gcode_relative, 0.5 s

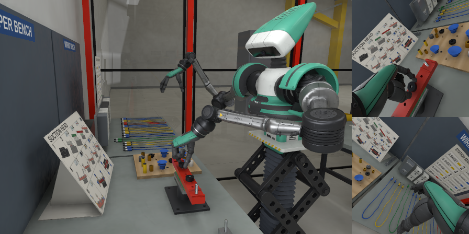R 376 -481 305, 1 0 -100, 100 0 1, 96, tips 15 -12 123, 21 106 124, 4 106 125, -13 107 122, -28 104 102. L 463 124 101, 1 -1 -100, -87 50 -1, 4, tips -1 -34 124, 31 -62 126, 6 -44 70, -10 -41 62, -22 -40 56. Base. Camera 687 1006 463, -21 -96 -20, -98 22 1

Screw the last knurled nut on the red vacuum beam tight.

T2 G91 G1 X0.0 Y0.0 Z0.0 A0.0 B0.0 C0.0 S19.4
T2 M100 (thumb) 18.6 10.5 0.3
T2 M100 (index) -18.6 -10.0 0.2
